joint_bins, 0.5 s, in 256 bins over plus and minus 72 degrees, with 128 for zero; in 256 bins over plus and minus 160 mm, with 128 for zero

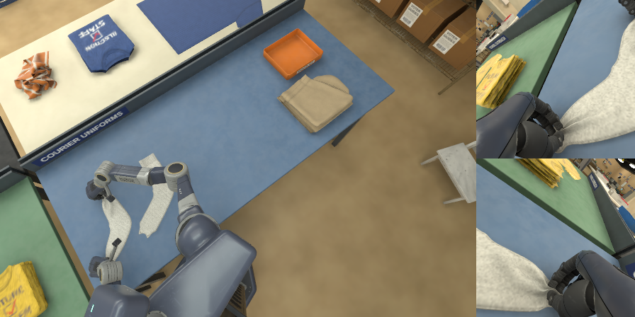R joints 24 61 -75 50 83 -51 -44, 632 -91 815, 3 -1 -100, 53 85 1, 1, tips 16 43 122, 21 59 125, 4 59 125, -12 55 122, -28 57 109. L joints 48 21 -95 109 -15 -97 72, 411 112 815, 0 2 -100, -90 -44 0, 0, tips 16 -43 122, 20 -59 124, 4 -57 124, -13 -55 121, -28 -57 109. Torso joints 581. Base. Camera -40 -247 2016, 20 -27 -94, -83 -56 -1

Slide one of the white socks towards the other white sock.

134 133 128 141 125 121 138 0 128 128 128 128 128 128 129 127 128 128 128 128 128 128 128 111 132 145 137 131 113 125 0 128 128 128 128 128 128 128 128 128 128 128 128 128 128 128 128 128 128 128
